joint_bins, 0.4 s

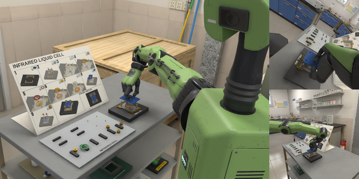R joints -64 92 17 100 54, 179 -695 70, -6 4 -100, 69 72 -1, 6, tips 18 32 107, 18 61 108, 6 45 64, -10 43 56. Torso joints 640. Base. Camera 320 457 658, -12 -90 -42, -99 10 7

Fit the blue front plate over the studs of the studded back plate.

128 128 128 128 128 0 128 128 128 128 128 128 128 128 128 128 128 128 124 128 128 128
